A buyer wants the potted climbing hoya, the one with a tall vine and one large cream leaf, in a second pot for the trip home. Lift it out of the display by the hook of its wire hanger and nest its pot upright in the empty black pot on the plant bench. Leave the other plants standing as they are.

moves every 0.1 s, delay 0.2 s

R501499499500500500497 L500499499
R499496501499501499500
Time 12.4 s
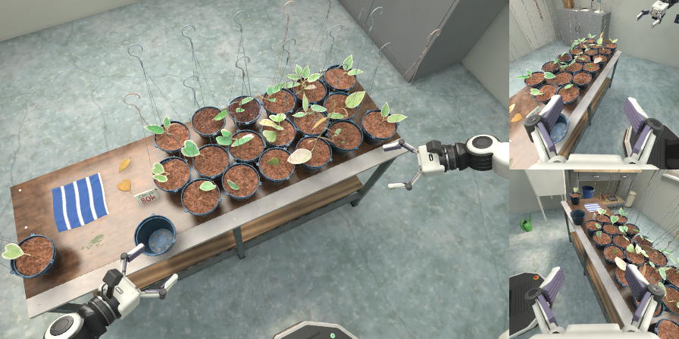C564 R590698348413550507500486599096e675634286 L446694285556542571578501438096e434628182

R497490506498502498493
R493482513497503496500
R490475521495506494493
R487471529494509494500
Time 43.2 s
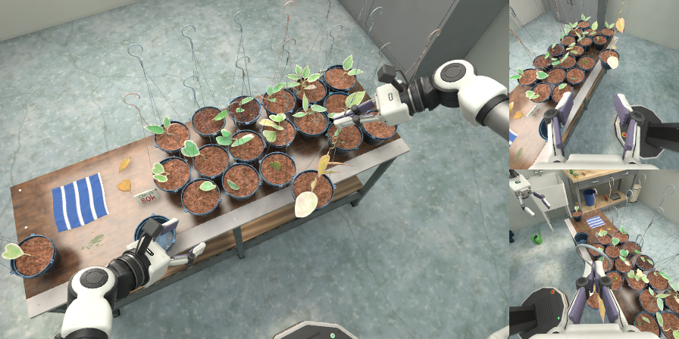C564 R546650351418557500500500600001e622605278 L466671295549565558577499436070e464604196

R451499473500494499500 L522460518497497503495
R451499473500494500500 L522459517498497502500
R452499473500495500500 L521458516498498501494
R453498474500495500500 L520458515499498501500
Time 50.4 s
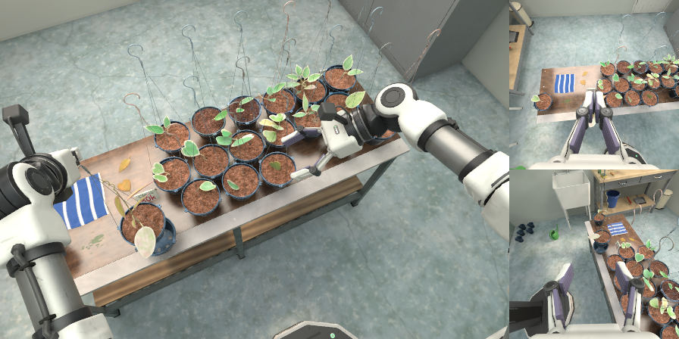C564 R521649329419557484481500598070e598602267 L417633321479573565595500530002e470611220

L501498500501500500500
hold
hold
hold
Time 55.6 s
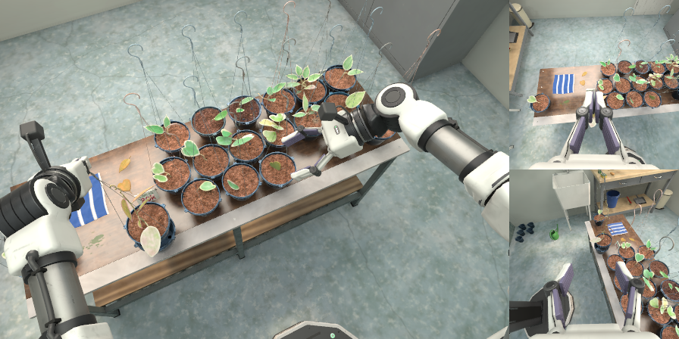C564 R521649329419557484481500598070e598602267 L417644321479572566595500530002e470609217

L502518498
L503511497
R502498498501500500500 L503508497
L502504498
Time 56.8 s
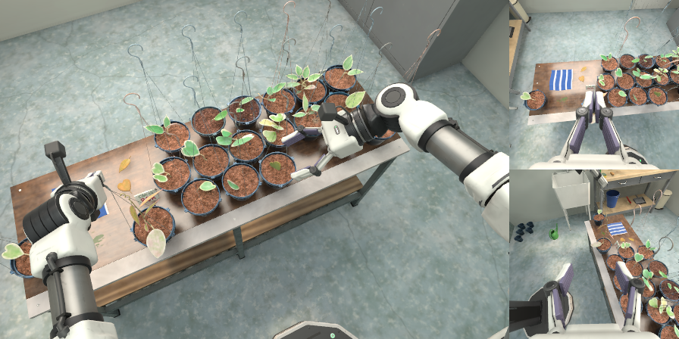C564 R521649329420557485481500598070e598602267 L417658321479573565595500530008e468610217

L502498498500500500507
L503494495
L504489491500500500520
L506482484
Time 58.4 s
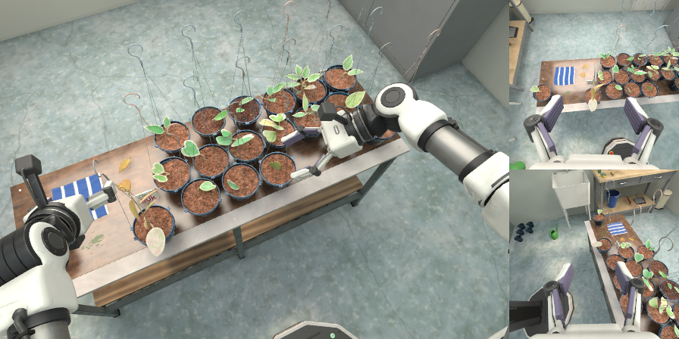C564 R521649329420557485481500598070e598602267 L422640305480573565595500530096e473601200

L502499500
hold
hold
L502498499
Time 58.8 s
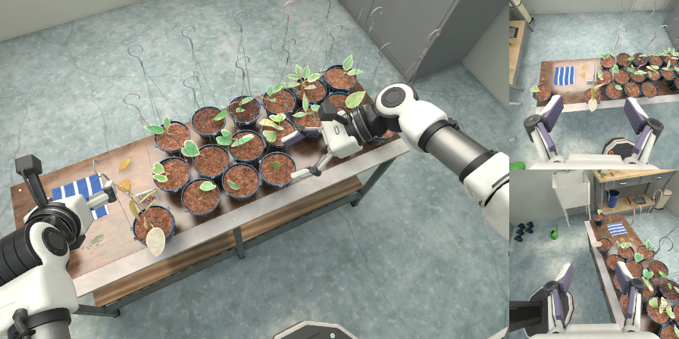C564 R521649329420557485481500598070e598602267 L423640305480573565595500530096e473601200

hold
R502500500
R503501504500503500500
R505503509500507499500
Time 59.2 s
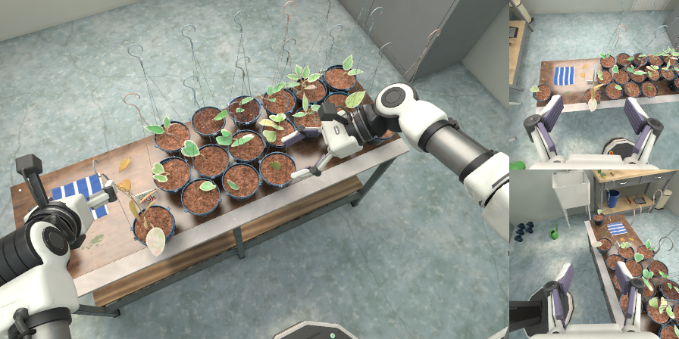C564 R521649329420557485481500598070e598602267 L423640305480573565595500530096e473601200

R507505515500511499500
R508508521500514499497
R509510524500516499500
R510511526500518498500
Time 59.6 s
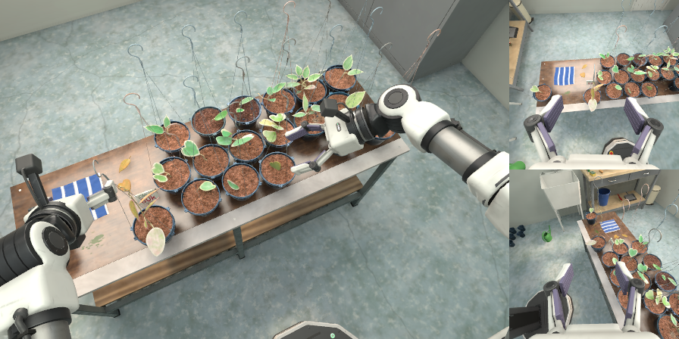C564 R522651333419558492490500599070e599602267 L423640305480573565595500530096e473601200

R510510527501519498500
R511510526501519498497
R511510526500519498500
R511510526500519498500
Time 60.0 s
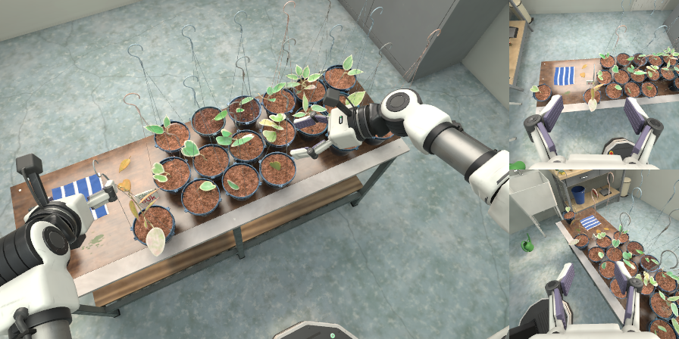C564 R526656346421560514518500598064e601602268 L423640305480573565595500530096e473601200

R510510526500519498500
R510510526500518498497
R510510526500518498500
R511510526500519499500
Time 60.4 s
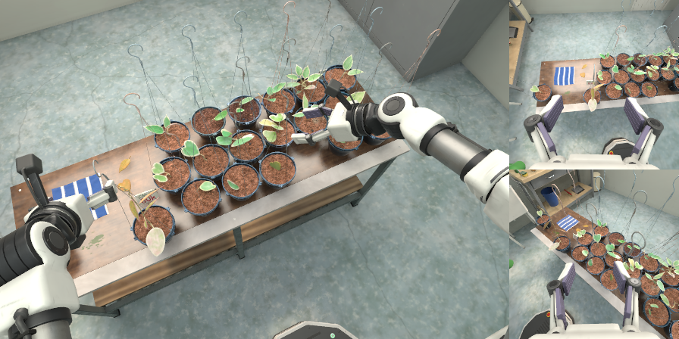C564 R530660357429562533543500590061e601603270 L423640305480573565595500530096e473601200

R510509524500518499500
R509508521500516499500
R507506516500512499500
R505503510500508499497
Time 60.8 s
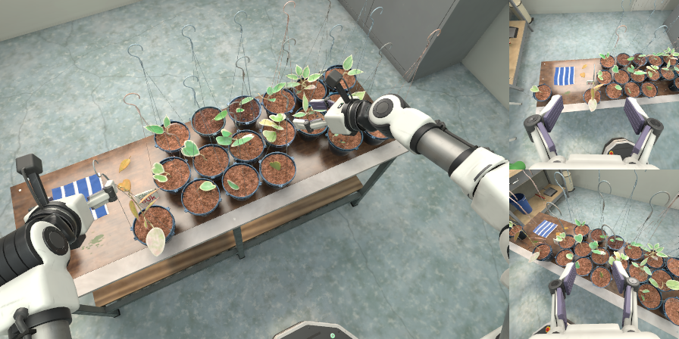C564 R534665368440564549564500577061e599605273 L423640305480573565595500530096e473601200

R503501504500504499497
hold
hold
hold
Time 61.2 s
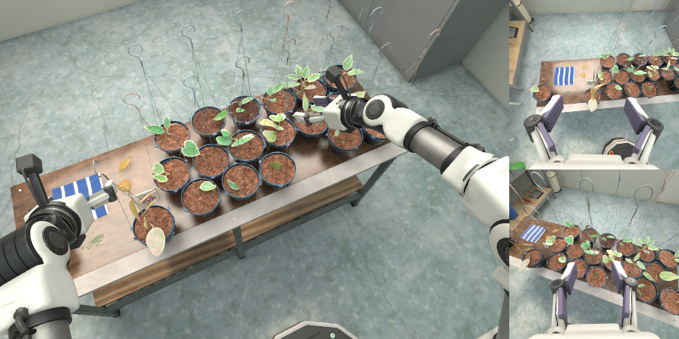C564 R535666372446564554571500570058e597606274 L423640305480573565595500530096e473601200

hold
hold
hold
hold
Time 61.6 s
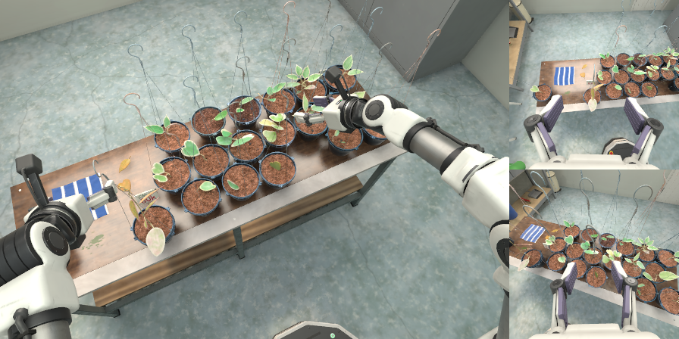C564 R535666372446564554571500570058e597606274 L423640305480573565595500530096e473601200

R501500499
hold
hold
R497504503
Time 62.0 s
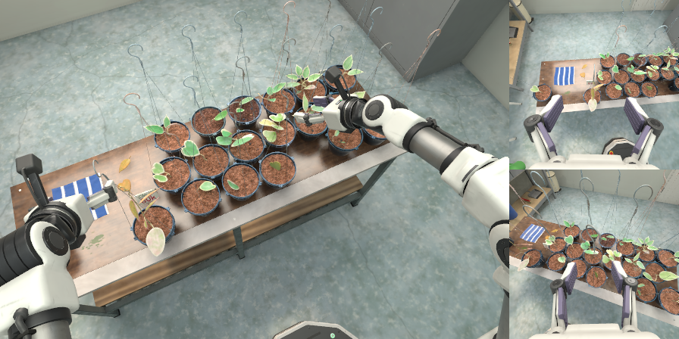C564 R535666372446564554571500570058e597606274 L423640305480573565595500530096e473601200

R492508508500500500496
R486514515
R481518521
R481519520501500501497
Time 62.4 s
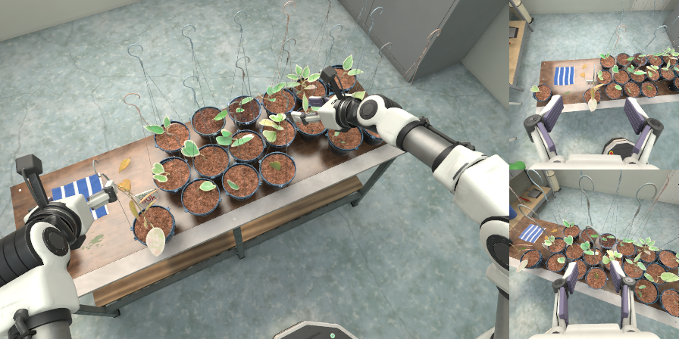C564 R532669375446565554571500570054e595608276 L423640305480573565595500530096e473601200

R485515516501500501496
R489510512
R493507508
R497503504
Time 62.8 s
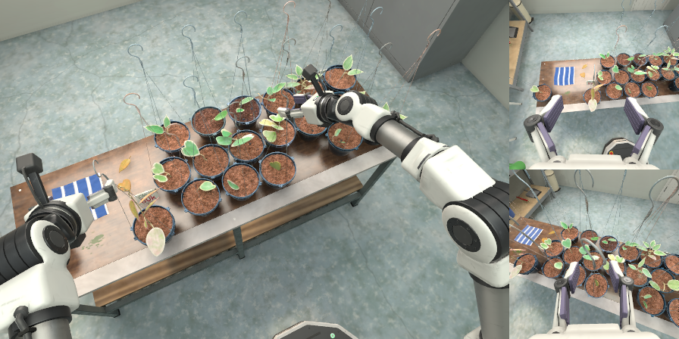C564 R525677383446565554571500570050e588617285 L423640305480573565595500530096e473601200

hold
hold
R502500499500500500460
R501500499500500500460
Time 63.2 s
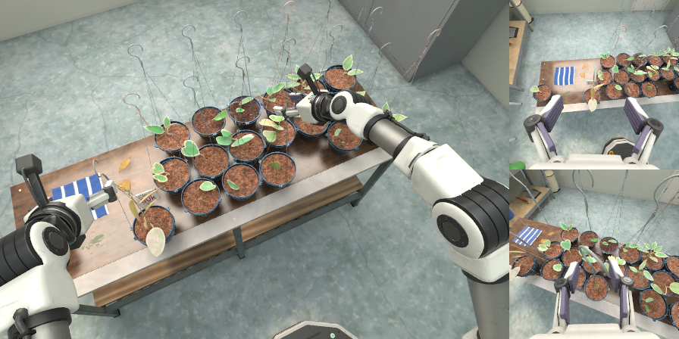C564 R523678385446564554571500570050e586620287 L423640305480573565595500530096e473601200

R501499499500500500460
R501499498500500500472
hold
R502499499
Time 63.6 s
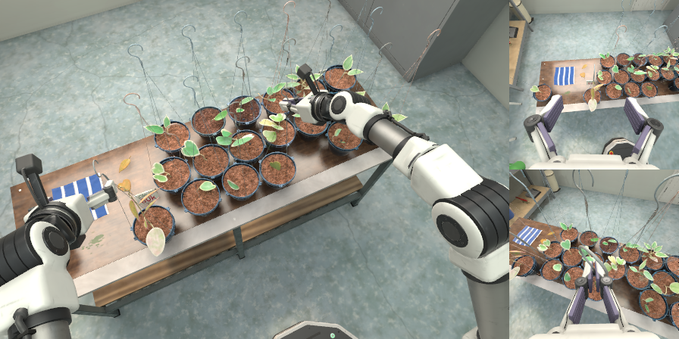C564 R523678385446564554571500570003e586620287 L423640305480573565595500530096e473601200

R502499499
hold
hold
hold
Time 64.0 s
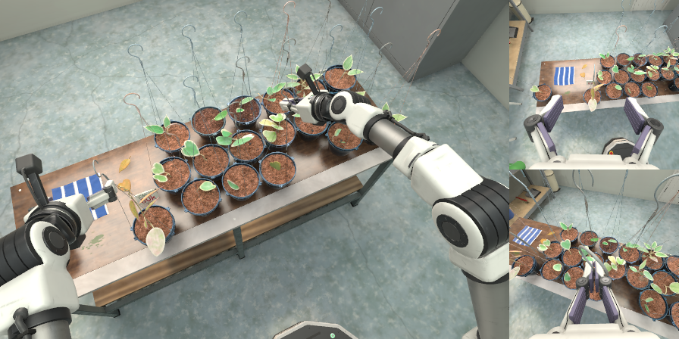C564 R523678385446564554571500570001e586620287 L423640305480573565595500530096e473601200

hold
R502498499
hold
hold
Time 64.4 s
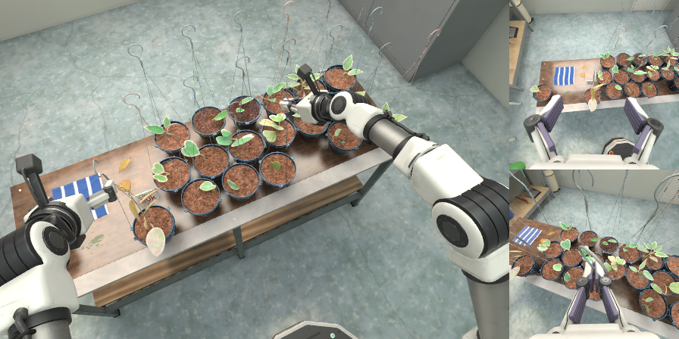C564 R523678385446564554571500570001e586620287 L423640305480573565595500530096e473601200

hold
R501496498
R501494498
R501494500501497501500
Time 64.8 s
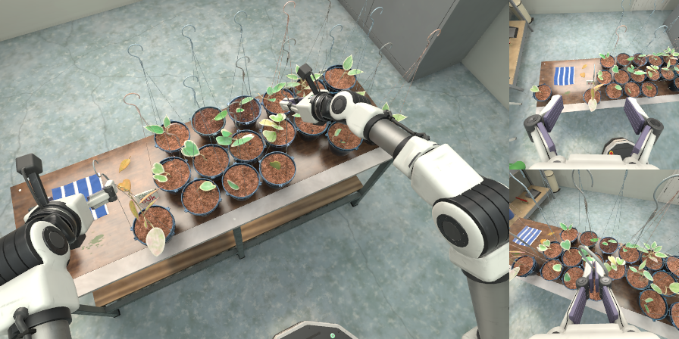C564 R523678385446564554571500570001e586620287 L423640305480573565595500530096e473601200

R501495501501494501500
R502497502500490500500
R502498503500487500500
R501498505501485501500
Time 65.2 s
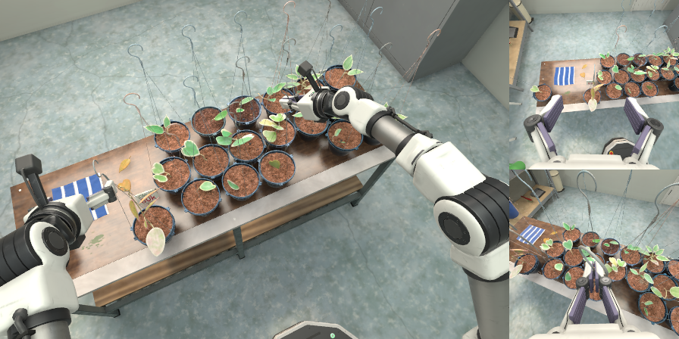C564 R523676385444564552568500573001e587620288 L423640305480573565595500530096e473601200

R500499505501484501500
R501498504500484501500
R501498504500485501500
R501499503501488501500
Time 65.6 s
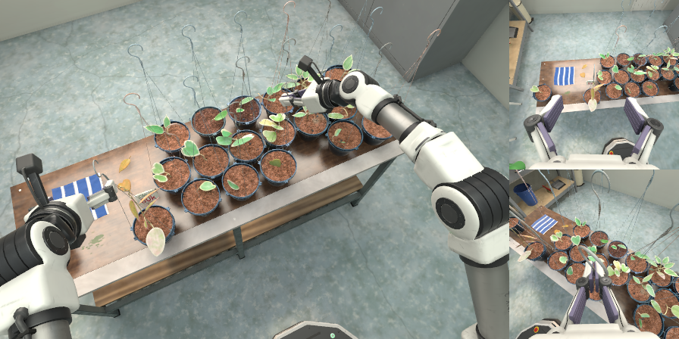C564 R522677388434565537549500587001e591625295 L423640305480573565595500530096e473601200

R501501501501492502500
R501502499
R502503498
hold
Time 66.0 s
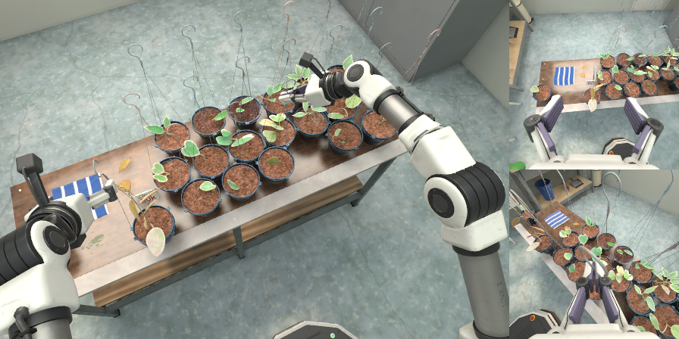C564 R522677389428564527535500594001e592632301 L423640305480573565595500530096e473601200

hold
hold
hold
hold
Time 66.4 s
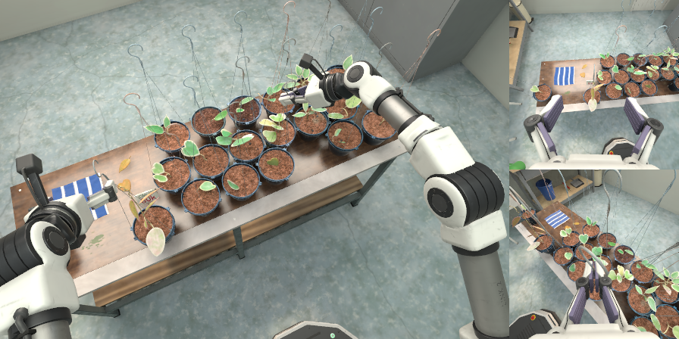C564 R522678389428564527535500594001e592633302 L423640305480573565595500530096e473601200

hold
hold
hold
hold
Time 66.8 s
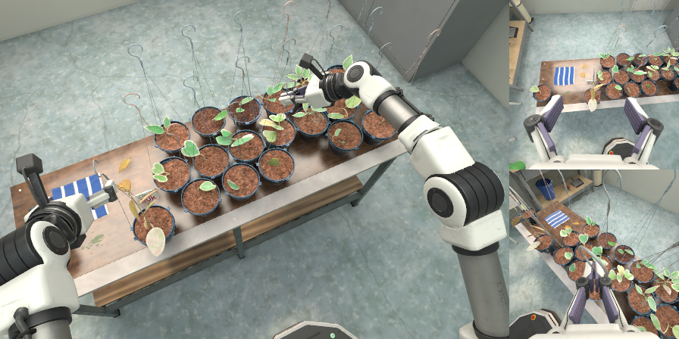C564 R523678389428564527535500594001e592633302 L423640305480573565595500530096e473601200

hold
hold
hold
hold
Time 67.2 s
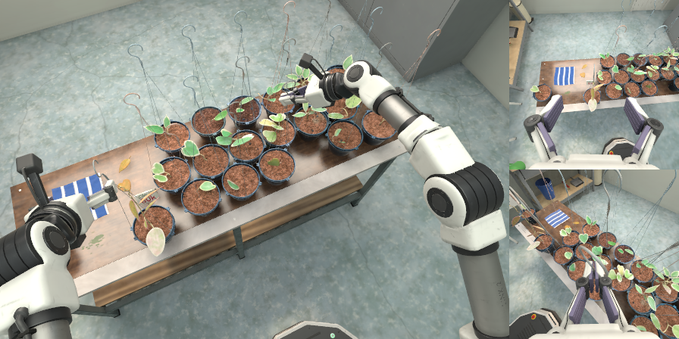C564 R523678389429565526535500594001e592633302 L423640305480573565595500530096e473601200

R502499498500500499500
hold
hold
hold
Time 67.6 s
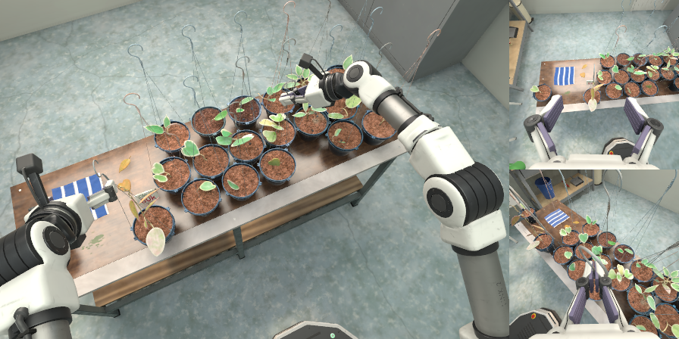C564 R523678389429565527535500594001e592633302 L423640305480573565595500530096e473601200

hold
R501498499
hold
hold
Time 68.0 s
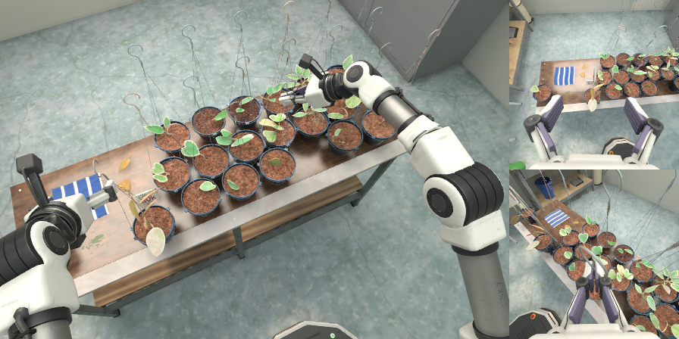C564 R522678389428564527535500594001e592633302 L423640305480573565595500530096e473601200

hold
hold
hold
hold
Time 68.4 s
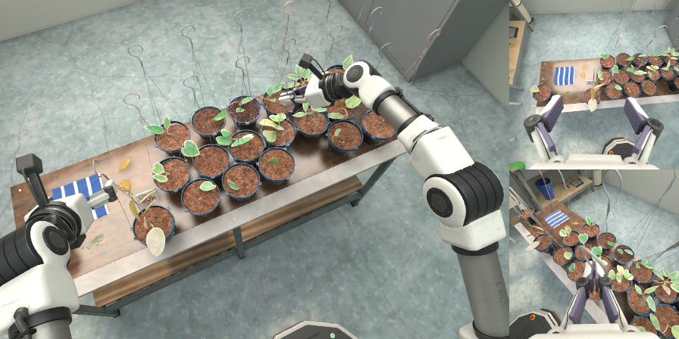C564 R522678389428564527535500594001e592633302 L423640305480573565595500530096e473601200

hold
R501498498
hold
hold
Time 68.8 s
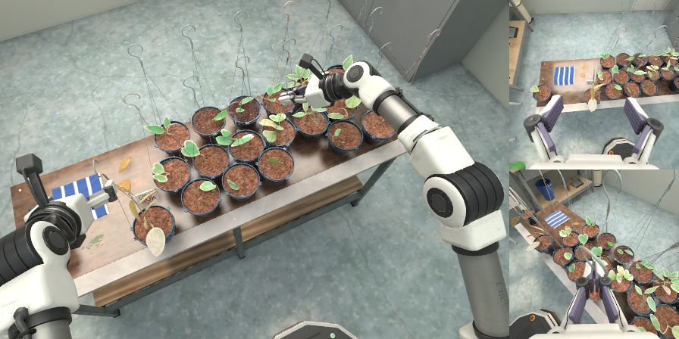C564 R522678389428564527535500594001e592633302 L423640305480573565595500530096e473601200

hold
hold
hold
hold
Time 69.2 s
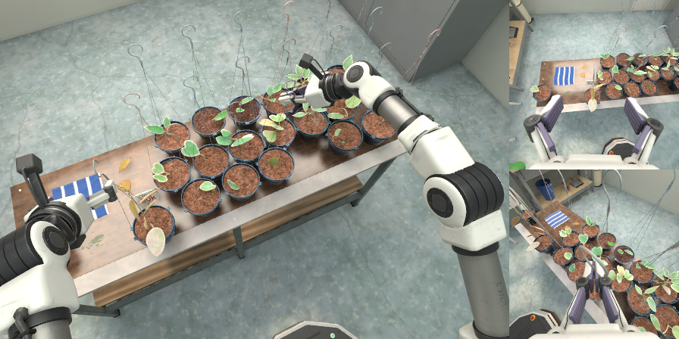C564 R522678389428564527535500594001e592633302 L423640305480573565595500530096e473601200

hold
hold
hold
hold
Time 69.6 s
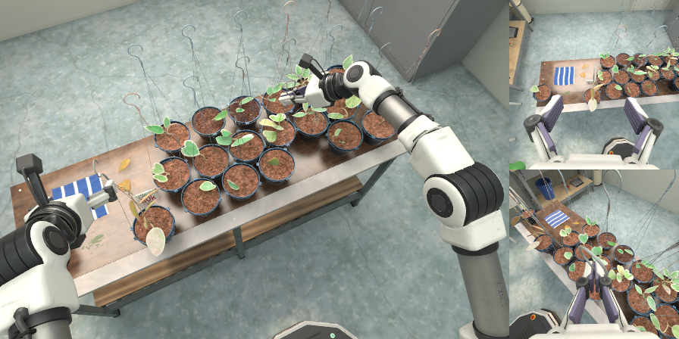C564 R523678389429565527535500594001e592633302 L423640305480573565595500530096e473601200

hold
hold
hold
hold
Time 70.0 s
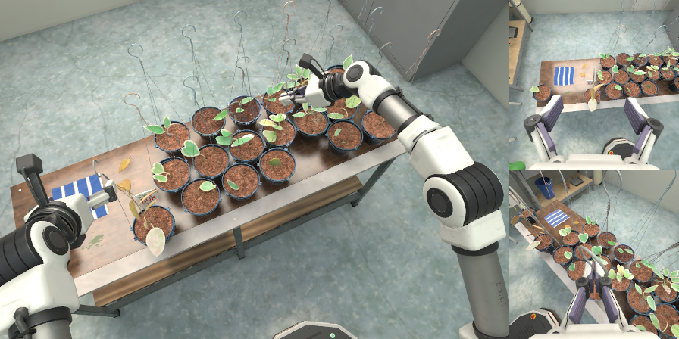C564 R523678389429565527535500594001e592633302 L423640305480573565595500530096e473601200

hold
hold
R501499499501500501534
hold
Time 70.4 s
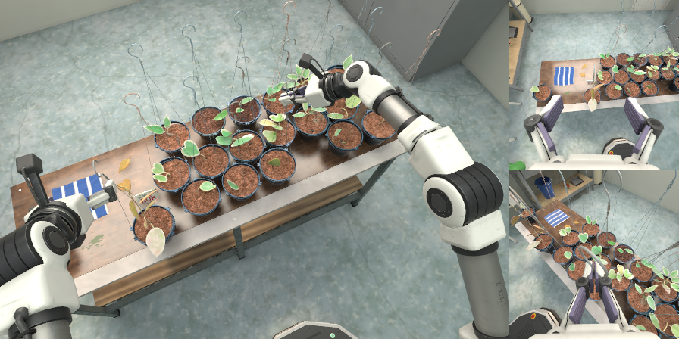C564 R522678389429565527535500594001e592633302 L423640305480573565595500530096e473601200

hold
R501500498
R501500498499500500508
R506496496
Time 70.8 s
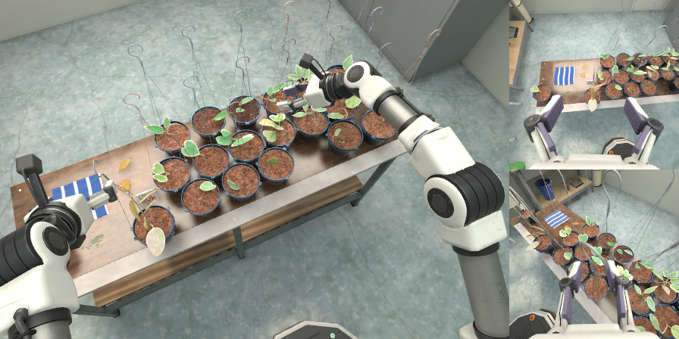C564 R523678389428564527535499594040e592633302 L423640305480573565595500530096e473601200

R514491494500500500519
R524483490
R532477486500500500528
R537474485
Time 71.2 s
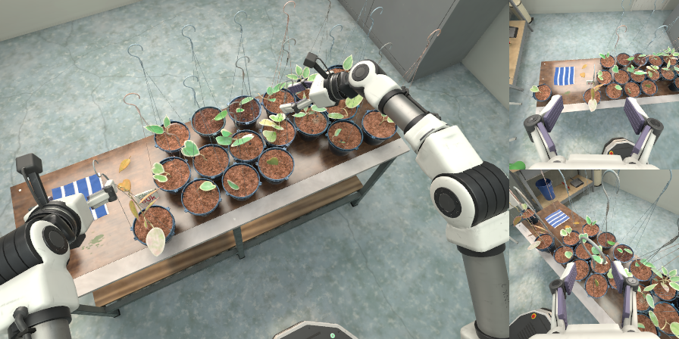C564 R526676388428564527535500594067e594631301 L423640305480573565595500530096e473601200

R536475485500499500518
R529480489
R520487492
R510493495499500499500
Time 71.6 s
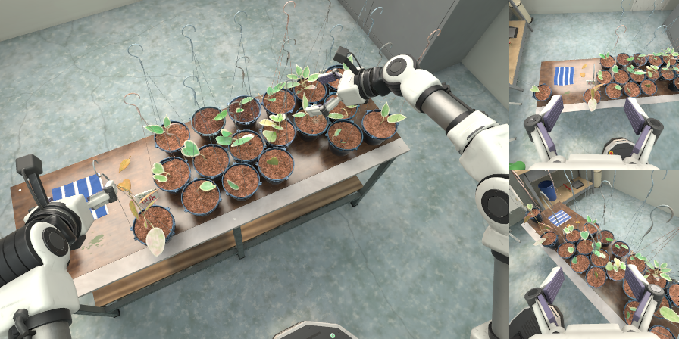C564 R540665382428563527535500594096e606619295 L423639305480573565595500530096e473601200

hold
hold
hold
L501499498
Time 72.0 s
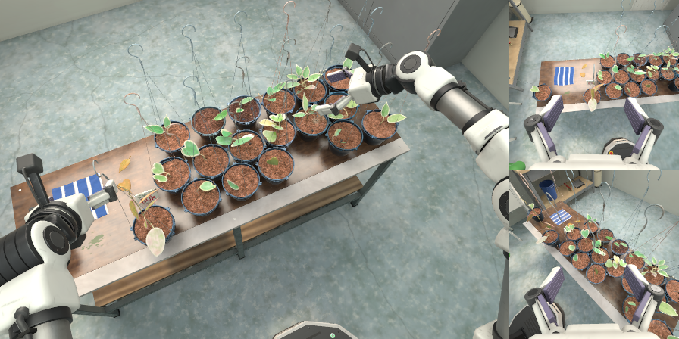C564 R544663381428564527535500594096e610617292 L423640305480573565595500530096e473601200

hold
hold
hold
hold
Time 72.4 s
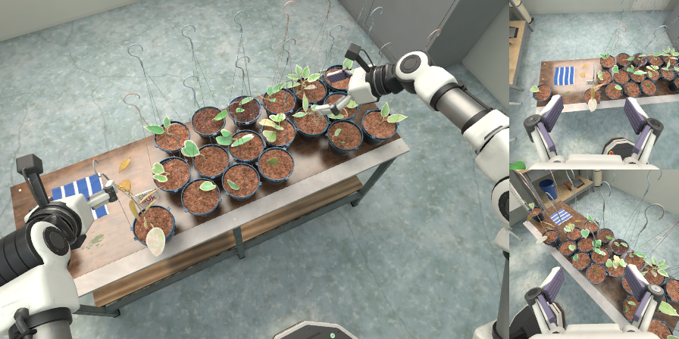C564 R544663381428564527535500594096e610617292 L423640305480573565595500530096e473601200

R501499499
hold
hold
hold
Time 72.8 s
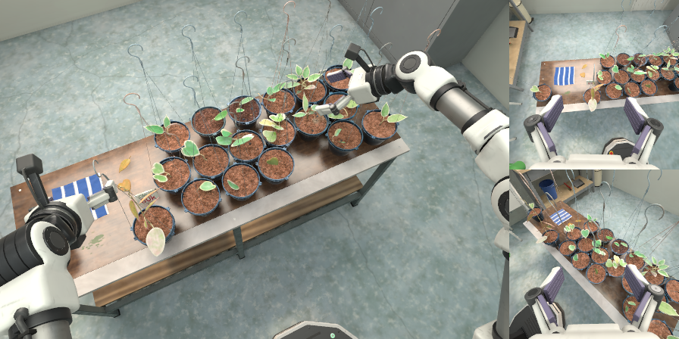C564 R544663381428564527535500594096e610617292 L423640305480573565595500530096e473601200

hold
hold
hold
hold
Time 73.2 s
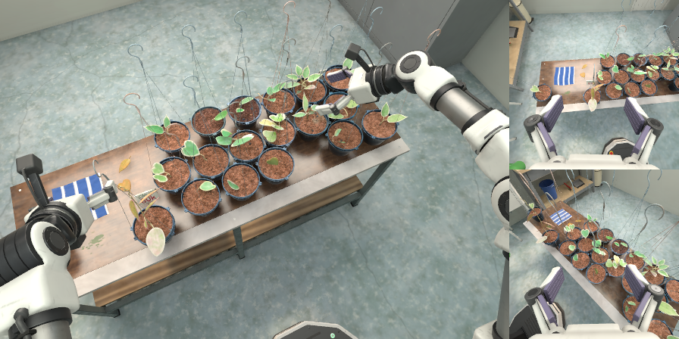C564 R544663381428564527535500594096e610617292 L423640305480573565595500530096e473601200

done
